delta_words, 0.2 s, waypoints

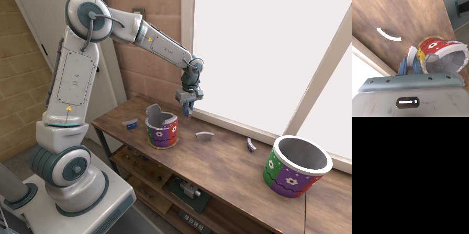R 44 428 600, -6 100 -1, -91 -6 -41, 13. Camera 579, -1 60 80, 100 2 0

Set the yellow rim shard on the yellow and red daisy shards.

R left 28 up 9 away 11 tipnear 1 cw 9 close 13
